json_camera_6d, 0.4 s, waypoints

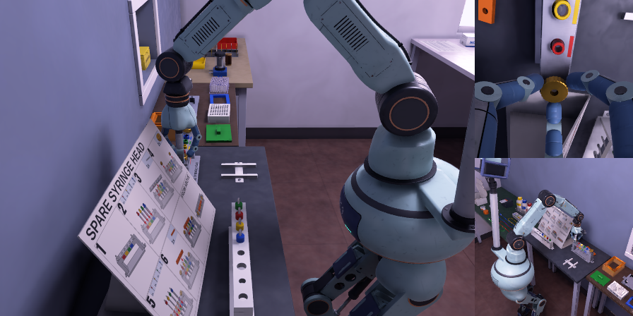R -151 -9 1080, 0 87 49, 91 20 -35, 30, tips 0 -21 146, 21 12 146, -21 12 146. Base. Camera 1452, 1 -87 -49
{"arm": {"position": [-0.151, -0.009, 1.080], "rotation": [0.406, -0.447, 0.797, 0.914, 0.203, -0.352], "gripper": 0.030, "thumb": [0.000, -0.021, 0.146], "index": [0.021, 0.012, 0.146], "middle": [-0.021, 0.012, 0.146]}, "base": [0.000, 0.000, 0.000]}

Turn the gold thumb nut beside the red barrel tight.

{"arm": {"position": [-0.151, -0.008, 1.081], "rotation": [0.584, -0.395, 0.709, 0.812, 0.290, -0.507], "gripper": 0.024, "thumb": [0.000, -0.021, 0.146], "index": [0.017, 0.010, 0.146], "middle": [-0.015, 0.009, 0.145]}, "base": [0.000, 0.000, 0.000]}
